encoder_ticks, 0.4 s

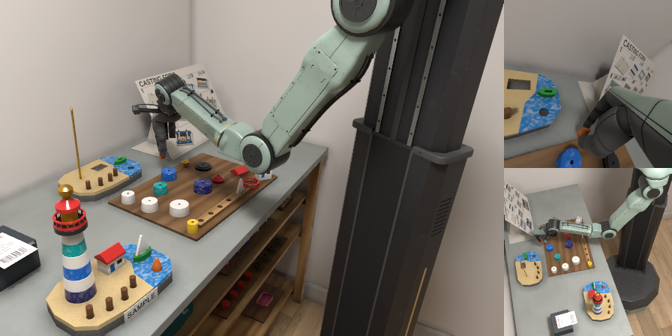R joints 71 25 85 -20 -79 32, 237 -633 93, -1 1 -100, -26 -97 -1, 5, tips 19 38 149, 21 71 150, 9 54 76, -13 52 68. Torso joints 702. Base. Camera 692 549 634, -51 -74 -43, -84 54 6
2860,2331,3014,1819,1150,2411,5,19,38,149,21,71,150,9,54,76,-13,52,68,702,0,0,2048

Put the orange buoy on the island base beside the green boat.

2789,2423,2844,1779,1201,2507,0,21,51,145,23,59,146,9,54,76,-13,52,68,702,0,0,2048
